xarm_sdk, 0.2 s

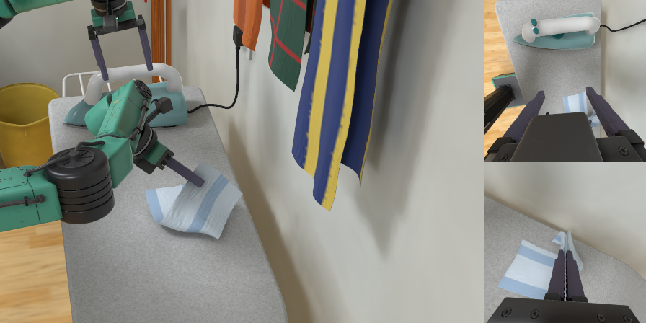R 554 62 976, 71 -3 -71, 24 -93 27, 2. L 456 285 1103, 17 -1 -98, 98 -3 17, 80. Camera 293 -1071 1954, 23 75 -62, 97 -25 6
right.set_servo_cartesian([554.5, 62.1, 976.1, 158.9, -40.7, 28.3])
right.set_gripper_position(24)
left.set_servo_cartesian([455.7, 285.3, 1102.8, 169.9, 0.3, 88.0])
left.set_gripper_position(850)

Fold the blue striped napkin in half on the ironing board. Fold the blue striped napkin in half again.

right.set_servo_cartesian([541.3, 97.0, 960.6, 145.4, -30.4, 51.8])
right.set_gripper_position(18)
left.set_servo_cartesian([455.6, 284.4, 1102.7, 169.7, 0.1, 88.1])
